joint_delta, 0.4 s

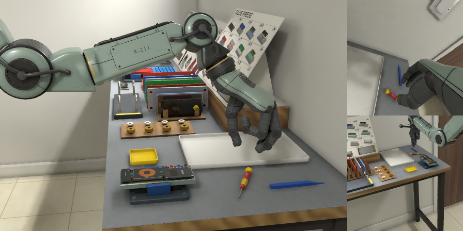R joints 17 38 67 -21 -76 35, 760 -265 98, -1 1 -100, 61 -79 -1, 32, tips 20 30 149, 31 80 150, 8 81 150, -14 48 80. Torso joints 706. Base. Camera 245 -788 425, 49 80 -35, 85 -52 0

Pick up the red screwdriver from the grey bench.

R499504479496522509493t500508499i500495499m500495499r500501499 B500500500
